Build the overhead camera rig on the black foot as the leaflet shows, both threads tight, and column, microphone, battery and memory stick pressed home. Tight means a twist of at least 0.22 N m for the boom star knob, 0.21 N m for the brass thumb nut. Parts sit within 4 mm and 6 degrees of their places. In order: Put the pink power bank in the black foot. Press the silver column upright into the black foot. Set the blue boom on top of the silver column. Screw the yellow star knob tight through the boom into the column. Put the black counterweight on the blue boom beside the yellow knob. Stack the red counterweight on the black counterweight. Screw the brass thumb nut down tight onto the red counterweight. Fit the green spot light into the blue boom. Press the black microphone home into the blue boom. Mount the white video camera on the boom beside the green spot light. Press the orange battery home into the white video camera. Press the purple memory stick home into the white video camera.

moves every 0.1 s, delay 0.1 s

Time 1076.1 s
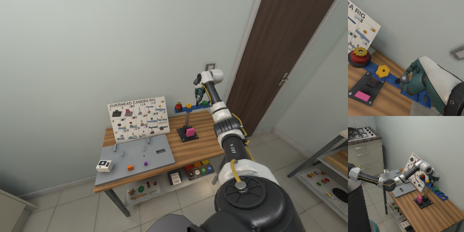C537 R545604433499600501468499595013t515527624i515566625m507545563r490543556l478542551e557586336 E459536

Rt500480500i500520500m500499505r500498504l500498504
Rt500473500i500528500m500498507l500499503
Rt500480500i500520500m500499507r500499506l500499504
Rm500500506l500500503
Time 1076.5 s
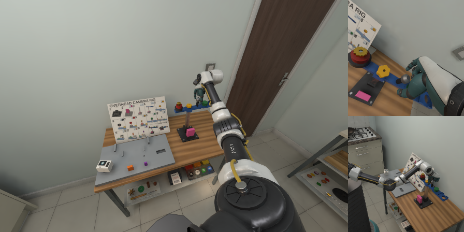C537 R545605432499600500468500595048t515504624i515591626m507543569r490541560l478541554e557586335 E459536

Rr500500504l500500503
Rr500500502l501500502
R500497498r500500502
R500494498m500500501l501499502
R500488498r500499501
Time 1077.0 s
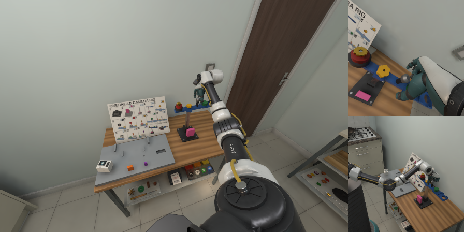C537 R545605432499600500468500595055t515499624i515594625m507543574r490541565l478540558e557586335 E459536

R499482497
R498478496501500500500
R493477493502500501500
R481483485504500502500
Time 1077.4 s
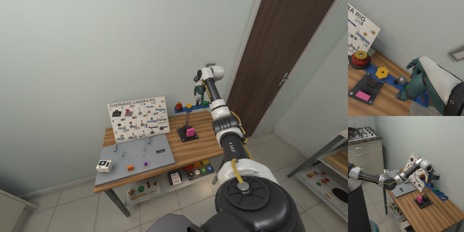C537 R544599432499600500468500595055t515499624i515594625m507543574r490540566l479539559e555584337 E459536

R469492477506500503500
R459500471507500503500
R455504468508498504500
R454507468507493505500
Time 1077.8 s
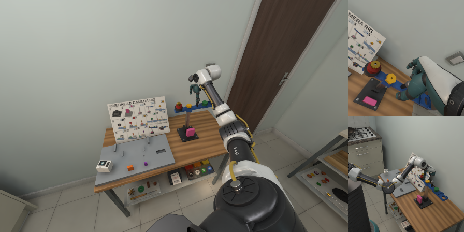C537 R533595425496600508468491594055t515499624i515594625m507543574r490540566l479539559e565589331 E459536

R454509468506489506500
R454510468505487506500
R454512468505486505500
R455513470504486504500
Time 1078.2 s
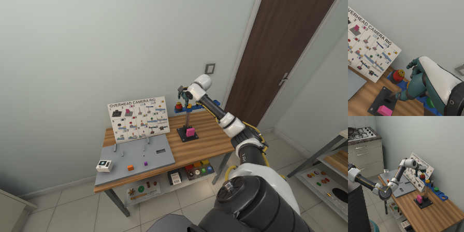C537 R516599414489598516459481589055t515499624i515594625m507543574r490540566l479539559e575591324 E459536

R454513470502486503500
R454513471500487502500
R455514471499487501500
R455515471498486501500
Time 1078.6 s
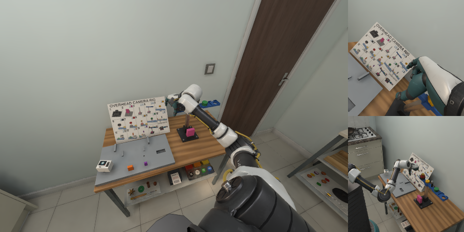C537 R494606399480596517442474577055t515499624i515594625m507543574r490540566l479539559e568603322 E459536

R455515471498486500500
R456516471498487500500
R456516471498487500500
R456517471498487500500
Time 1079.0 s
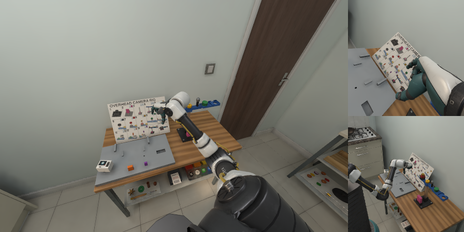C537 R476613387477597510428476565055t515499624i515594625m507543574r490540566l479539559e549617318 E459536

R456516471498487499500
R456517471498487499500
R457517471498487499500
R457519471497487499500
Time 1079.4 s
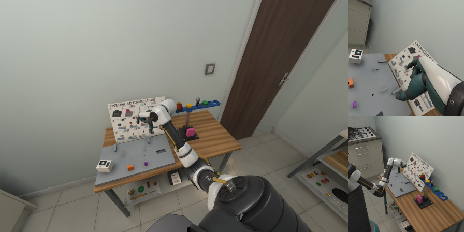C537 R457621375476597503416478550055t515499624i515594625m507543574r490540566l479539559e527625311 E459536

R457518472496488499500
R457519472494488498500
R457519473493487497500
R457520473491487496500
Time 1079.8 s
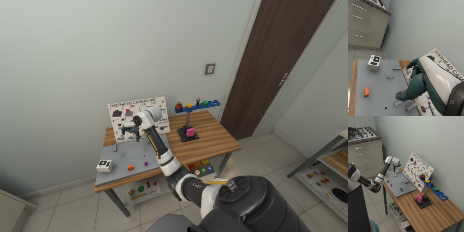C537 R439629363479597492408483535055t515499624i515594625m507543574r490540566l479539559e508627302 E459536

R457520473490487496500
R458520473490488496500
R459521474489488496500
R462521476490489496500
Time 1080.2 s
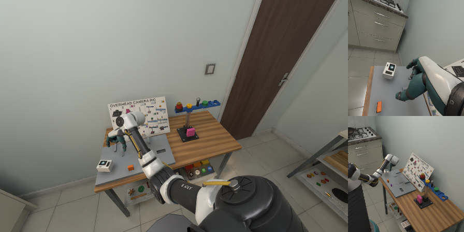C537 R421639352488596475402492519055t515499624i515594625m507543574r490540566l479539559e493621299 E459536

R468518480491491497500
R475515484493493498500
R482513488495494499500
R489513492497496499500
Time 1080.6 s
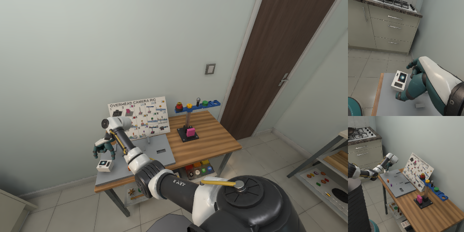C537 R408647342497592461400499505055t515499624i515594625m507543574r490540566l479539559e483611301 E459536

R494510495498498500500
R497505497
R500500498500500500500
R500499498
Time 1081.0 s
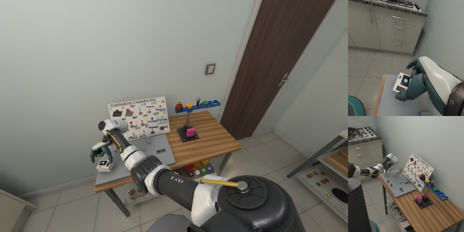C537 R404652340500590457400500501055t515499624i515594625m507543574r490540566l479539559e480607303 E459536

hold
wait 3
R501499499
R501499500
hold
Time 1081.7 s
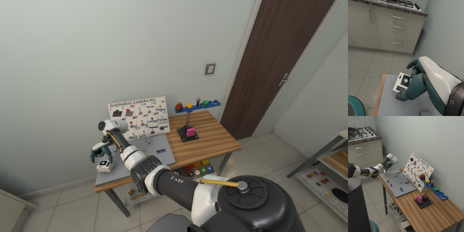C537 R405652340500590457400500501055t515499624i515594625m507543574r490540566l479539559e480607303 E459536

hold
hold
R501506499
R501514499501500500500
R501517499
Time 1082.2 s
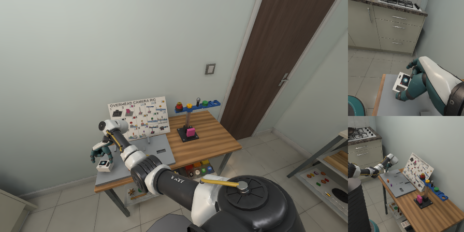C537 R405653341500590457400500501055t515499624i515594625m507543574r490540566l479539559e480607303 E459536

R500514499
R500511499
R501509498
R501505498
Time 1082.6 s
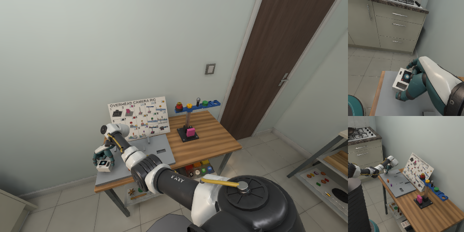C537 R405660341500591458400500501055t515499624i515594625m507543574r490540566l479539559e480607304 E459536

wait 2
R500498499
hold
Rt500506500i500495500
hold
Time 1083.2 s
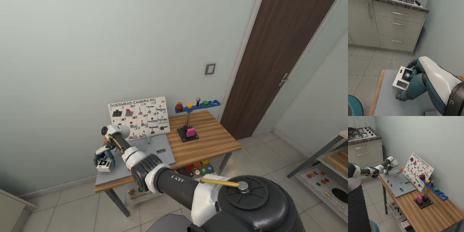C537 R405662341500591458400500501055t515499624i515594625m507543574r490540566l479539559e480607304 E459536

Rt500506500i500496500
Rt500505500i500496500
Rt500505500i500495500
Rt500500501
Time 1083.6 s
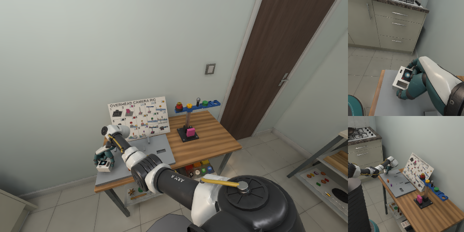C537 R405662341500591458400500501045t515506624i515588625m507543574r490540566l479539559e480607304 E459536

Rt500499500i501500500
Rt501512500i501489500m500500499r500500499l500500499
Rt501525497i501477498m500500497r500500497l500500497
Rt502534494i502468494
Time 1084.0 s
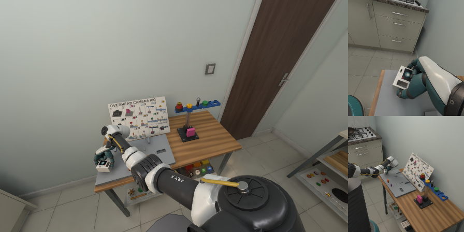C537 R405662341500591458400500501042t515508625i515585626m507543574r490540565l479539559e480607304 E459536

R500497499i503469494m500500497r500500497l501501497
R500492499500501500500t502533494i504467494m500500497r500500497
R500486499500502500500m500500497l501501498
R501480499501504500500i503467493m500500497r500500497l500500498
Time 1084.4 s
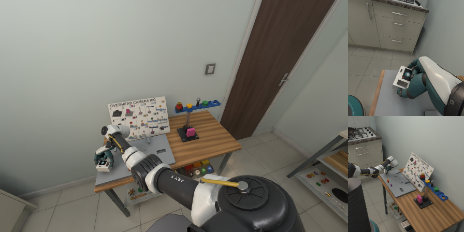C537 R405661341500591458400500501039t515510625i515584626m507544570r490540561l479540555e480607303 E459536

R503476500501507500500
R507469503501510501500m500500497r500501497l500500498
R512463507501513501500
R519458512501515500500m500500497l500501498
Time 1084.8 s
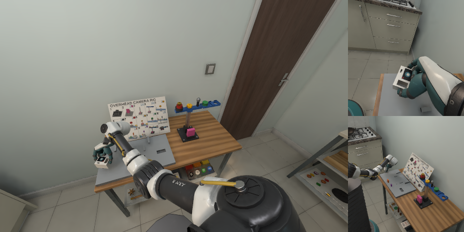C537 R406652342495591459401500511039t514510625i515584626m507544567r490540558l479540553e483613299 E459536

R524456517500517500500m500501498r499501499
R530457520500519501500
R534459523501519501500
R535464523501518501500t504533493m500501499r500502499
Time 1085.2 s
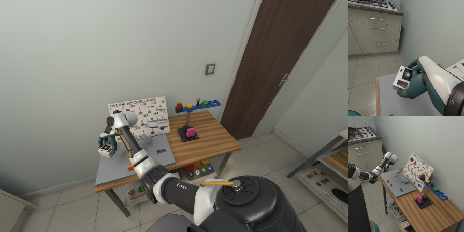C537 R416634349484591463407498536040t514510625i515584626m507544564r490541557l478541551e489618299 E459536

R536466524501518501500
R538469525501519500500
R539469526501519500500
R541471526501519501500
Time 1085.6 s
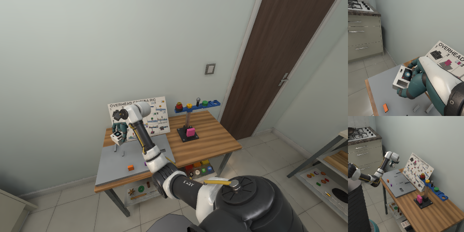C537 R431621360474592470420497560040t516510624i515584625m507545563r490543556l478541551e498621304 E459536

R542473526500518501500
R542475526500518501500
R542475525500519501500
R542477525500519501500
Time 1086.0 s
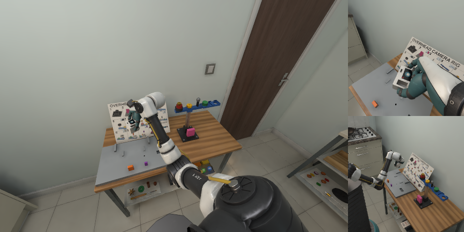C537 R448610372465591479439495579040t516510624i515584625m507545563r490543556l478541551e512620313 E459536

R543478525500519501500t501533494
R544479526500519501500
R544479525500518501500
R544480525500518500500
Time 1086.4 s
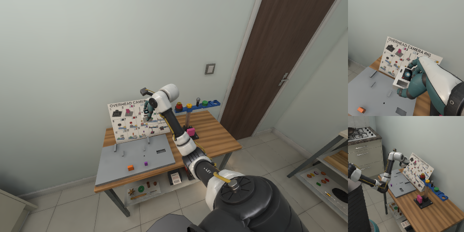C537 R466601384459591489464495593040t515510624i515584625m507545563r490543556l478541551e529616321 E459536

R545481526500519500500
R544482525500519501500
R545483524500519501500
R546483524500519501500
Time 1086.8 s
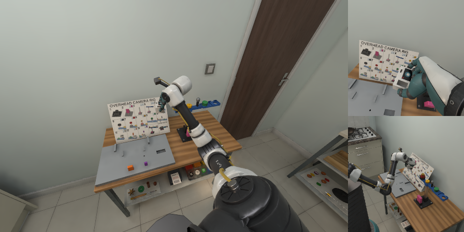C537 R482595395457590499487495599040t514510624i515584625m507545563r490543556l478541551e545608327 E459536

R546484524500519500500
R547485524500519500500
R547486524501519501500
R547487523501519501500
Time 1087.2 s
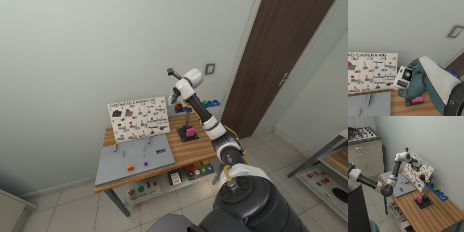C537 R504588407457590511518496598040t514510624i515584625m507545563r490543556l478541551e559599329 E459536

R547488523500519500500
R547489523500520500500
R547490523500519501500
R548492522499519500500t504533494
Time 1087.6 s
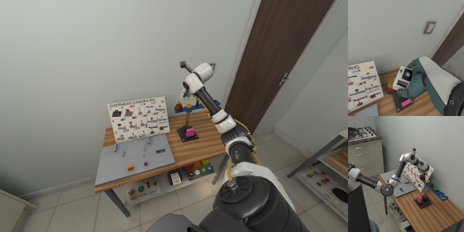C537 R524584419461589523545497589040t514510624i515584625m507545563r490543556l478541551e566592330 E459536

R549493521499519500500
R548495521499519500500
R548497521499519500500
R547501520499519500500
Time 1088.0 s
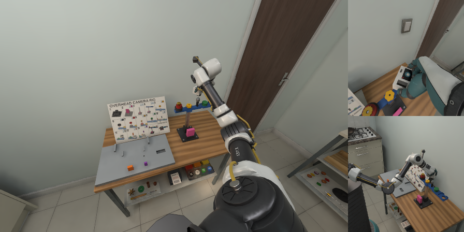C537 R546582429468589531568499574040t515510624i515584625m507545563r490543556l478541551e564588332 E459536

R548504519499520499500
R548510518499520499500
R545516516499519499500
R537522512500517499500
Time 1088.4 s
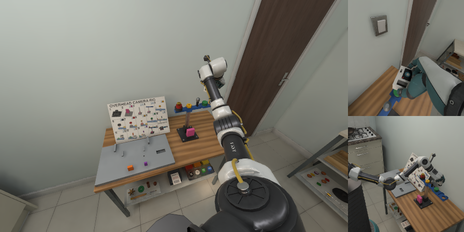C537 R567585438477590537586500552040t515510624i515584625m507545563r490543556l478541551e555583337 E459536

R527526508500515499500
R516526504500510499500
R507524501
R502519499500501499500
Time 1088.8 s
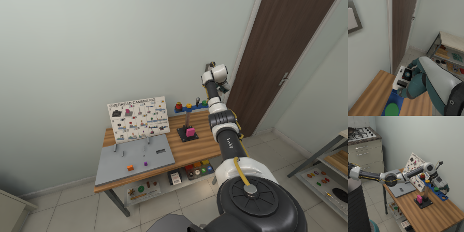C537 R580596443485591540594501533040t515510624i515584625m507545563r490543556l478541551e550579339 E459536

R500514497
R499507497
hold
hold
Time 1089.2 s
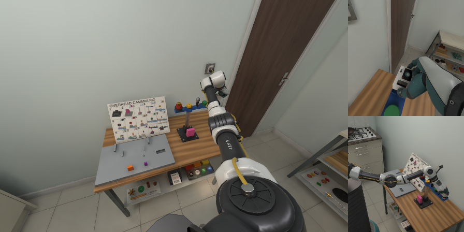C537 R581603444487591540595500532040t515510624i515584625m507545563r490543556l478541551e550582338 E459536

hold
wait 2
R499497495
hold
Rt502533494
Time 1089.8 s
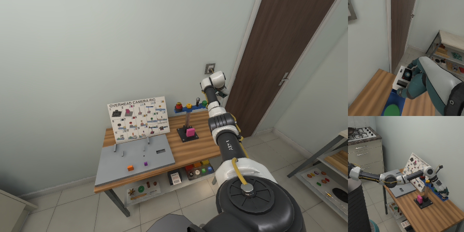C537 R580603443487591540595500532040t515510624i515584625m507545563r490543556l478541551e551582338 E459536

hold
hold
R499498496
R498500496
R498501496
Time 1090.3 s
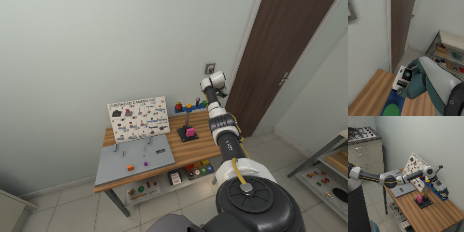C537 R580603443487591540595500532040t515510624i515584625m507545563r490543556l478541551e551583338 E459536

R498502497
R499502497
R499503497
R500503497
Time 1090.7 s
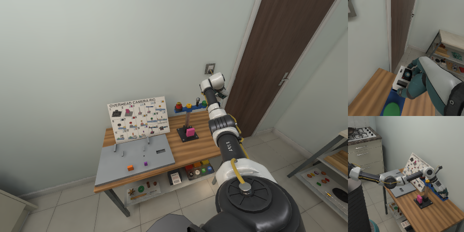C537 R580605443487591540595500532040t515510624i515584625m507545563r490543556l478541551e551584337 E459536

R500503497
R500503497
R500503497
R500503496
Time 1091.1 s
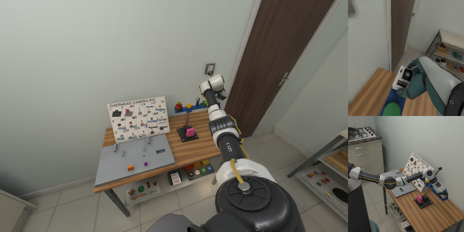C537 R580608443487591540595500532040t515510624i515584625m507545563r490543556l478541551e552585337 E459536

R500502496
R500502497
R500502497
R499503497
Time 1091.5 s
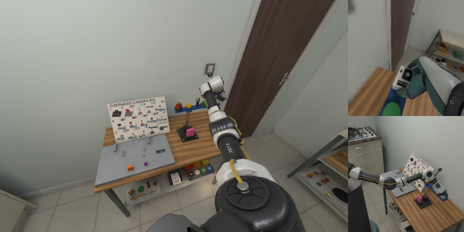C537 R580610443487591540595500532040t515510624i515584625m507545563r490543556l478541551e552586336 E459536

R500503497
R500502497
R500501497
hold
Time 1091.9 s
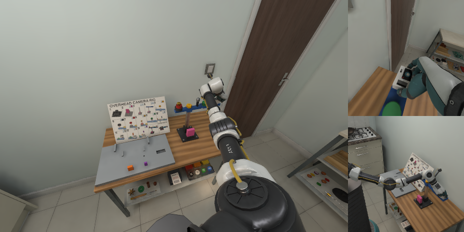C537 R580611443486590540595500532040t516510624i515584625m507545563r490543556l478541551e553587336 E459536

Rt500533494
hold
R500498498500500500500
hold
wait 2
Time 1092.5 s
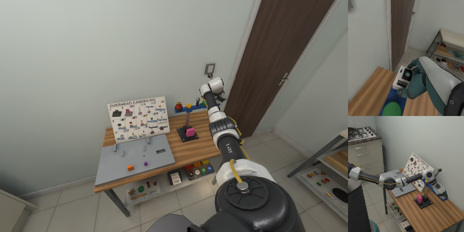C537 R580611443486591540595500532040t515509624i515584625m507545563r490543556l478541551e552587337 E459536

R500497497
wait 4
R500499497t501519498i502482498
R499500497t500502500i500498500
R499501497t500498500i500502500
Rt500496500i500503500
Rt500490500i500508500m500499502r500499502l500499501
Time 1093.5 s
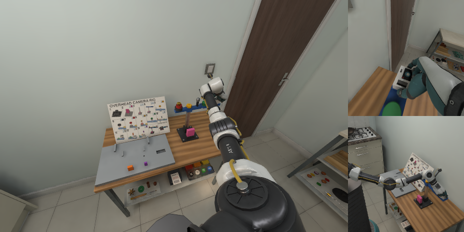C537 R580611443486590540595500532043t515508624i515586625m507545563r490543556l478541551e553587336 E459536

Rt500492500i500509500m500498505r500498504l500499503
Rt500496500i499504500m500499509r500499503
Rm500500509r500499506l501499505
Rt500501500i500498500m499500507
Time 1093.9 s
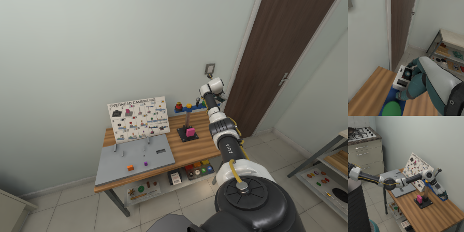C537 R580612443487591540595500532054t515499625i515595625m507543568r490541559l478540553e553587336 E459536

R500498498m499501507r500500503l500500503
R500494498m499501506r500500502l500500502
R500488498r500500502
R500480498m500501501
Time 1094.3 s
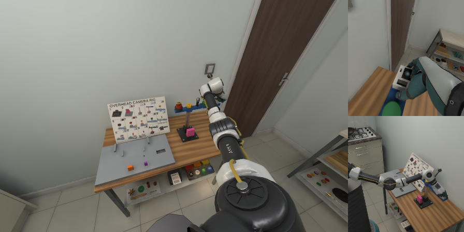C537 R580611443487591540595500532053t514500625i515593626m506544577r490541564l478540558e552587336 E459536

R499474497m501500497r500499501l501500501
R494471495501501500500m501499496
R484469493503501500500
R470472491504500500500
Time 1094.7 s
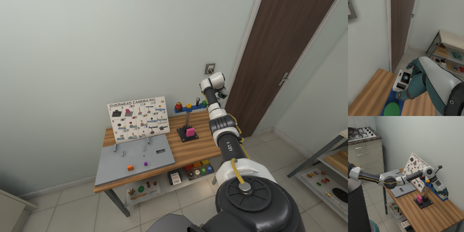C537 R579602443487590541595500531053t515500625i515593626m506544576r490540566l479539559e552584338 E459536

R458480488505500500500
R449487485505500501500
R447493484505500501500
R447497484504499501500
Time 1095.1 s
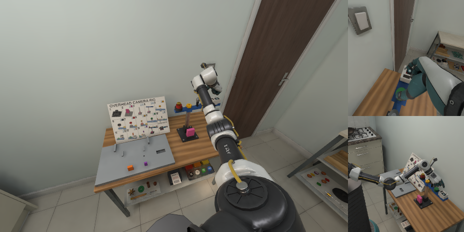C537 R563594439487587547595498531052t515500625i515593626m506543575r490540566l479539559e550590336 E459536

R447501484503499501500
R446502483502497500500
R447504484501491499500
R448505484499485498500
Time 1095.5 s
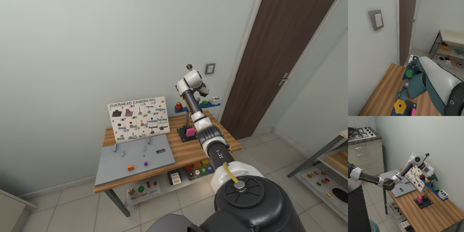C537 R541594433485585551595497533052t515500625i515593626m506543575r490540566l479539559e540598334 E459536

R449505484498483497500
R448506483498483497500
R447508483498483497500
R448508483498482496500
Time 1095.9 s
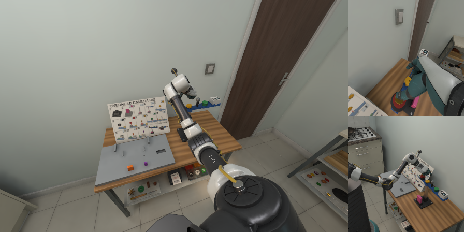C537 R518597426478587545585494553052t515500625i515593626m506543575r490540566l479539559e530605330 E459536

R449509483498482496500
R449510483499483496500
R449511483499483497500
R449512483498483497500
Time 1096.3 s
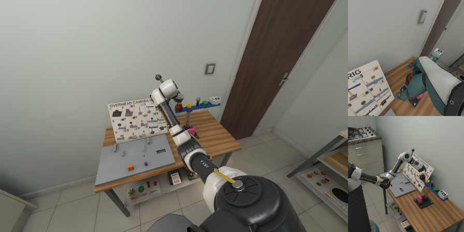C537 R497602419473589537568491573052t515500625i515593626m506543575r490540566l479539559e519610325 E459536

R450513483497483496500
R451514483497483496500
R451516483496483496500
R452519483495483496500
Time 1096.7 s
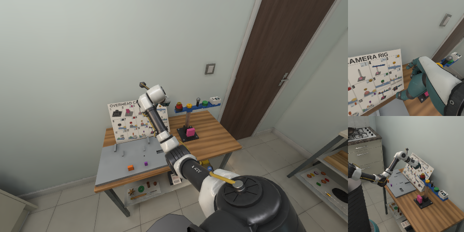C537 R475608412470592526548491587052t515500625i515593626m506543575r490540566l479539559e507613319 E459536

R454521484495484497500
R459522485495485497500
R466523487496486497500
R475523490496488498500
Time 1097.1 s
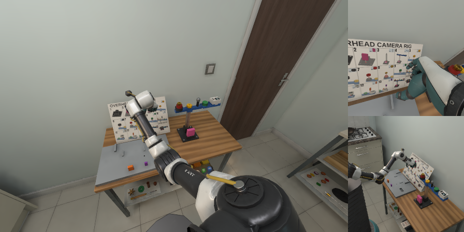C537 R456618405471595512525496597052t515500625i515593626m506543575r490540566l479539559e497612313 E459536

R484525493497490499500
R491519496498493499500
R497509498
R499501498500499500500
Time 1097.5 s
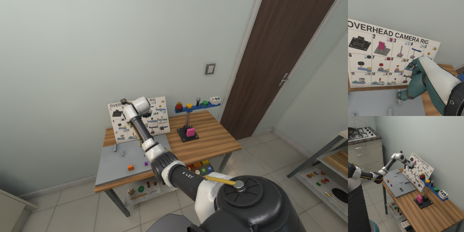C537 R448628402473596503511500599052t515500625i515593626m506543575r490540566l479539559e495613311 E459536

R500498498
hold
hold
hold
R500498501
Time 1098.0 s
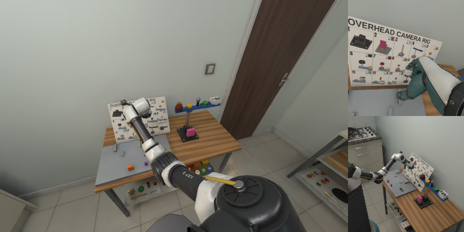C537 R448629402473596503510500600052t515500625i515593626m506543575r490540566l479539559e495613311 E459536

hold
hold
hold
B499499501
B497497503
